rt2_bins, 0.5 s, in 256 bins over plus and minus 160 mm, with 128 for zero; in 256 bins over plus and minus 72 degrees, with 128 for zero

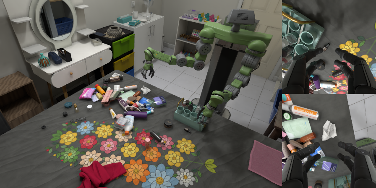R 390 -564 195, 0 0 -100, -94 33 0, 47, tips 19 -32 146, 18 31 146, -18 32 147, -18 -32 146. L 600 74 171, 3 -21 -98, 86 50 -8, 31, tips 18 24 146, 18 -24 147, -18 -24 147, -18 24 147. Base. Camera 1656 267 1163, -64 -46 -62, -60 80 3

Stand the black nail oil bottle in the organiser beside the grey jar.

0 128 128 128 128 128 128 160 128 128 128 128 128 128 128 128 128 128 128 128 137 104 80 145 130 73 192 128 128 128 128 128 128 128 128 128 128 128 128 128 128 128
